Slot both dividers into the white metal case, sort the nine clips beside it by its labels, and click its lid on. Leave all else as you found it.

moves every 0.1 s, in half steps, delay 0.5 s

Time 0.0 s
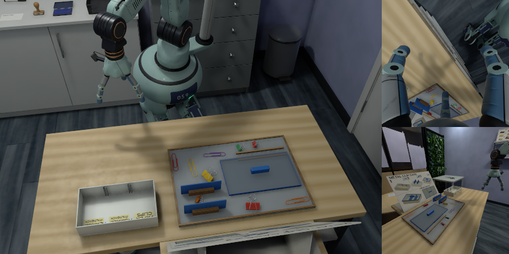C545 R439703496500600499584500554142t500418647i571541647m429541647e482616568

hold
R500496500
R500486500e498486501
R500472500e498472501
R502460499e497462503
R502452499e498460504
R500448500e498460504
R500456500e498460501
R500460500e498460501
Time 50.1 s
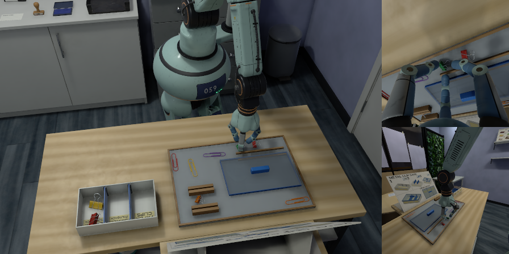C545 R543734464500600500572500430030t500477647i520511646m480511647e529599512

Rt500505500i496498500m505497500
Rt500505500i496498500m505497500
Rt500505500i496498500m505498500
Rt500505500i496498500m505497500
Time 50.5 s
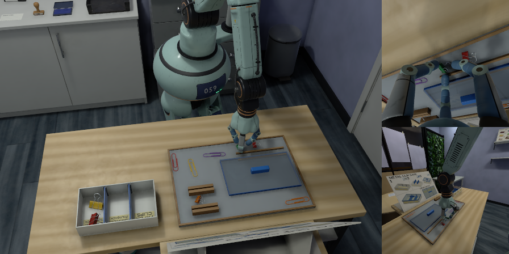C545 R543735464500600500572500431029t500477647i520511646m480511647e530600511

R500502500t500505500i496498500m502499499
Rt500505500i496498500
Rt500500499i496498500
Rt500503499i498499499m504498499
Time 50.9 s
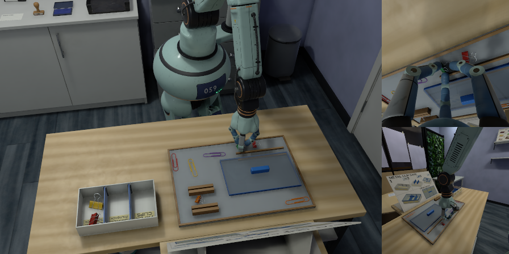C545 R543735464500600500572500431018t500484647i515509646m485508647e530600511

Rt500506497i494496496m508495496
Rt500507497i493496495m509495496
Ri493496496
hold
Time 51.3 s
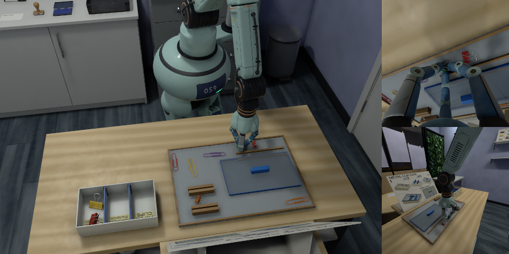C545 R543735464500600500572500431012t500488647i512507647m487508647e529600511

Rt500508496i493496496m510494495
hold
hold
R500478497500504497500t500508496i492495495m511493494
R496450495499510498500
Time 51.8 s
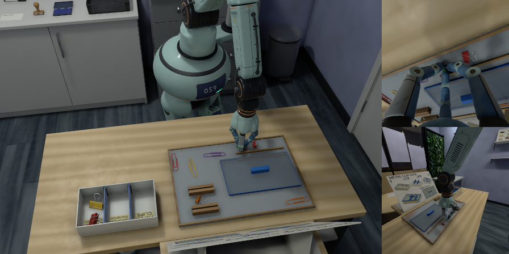C545 R543735464500600500572500431011t500487647i511506646m487508647e529600511

R484426490499518498500t500503499i496497498m504498498
R469418480497526500500t500502500i497498499m502501500
R446442462497530500500t500502499
R427472447497530500500t500503498i496497497m504500498
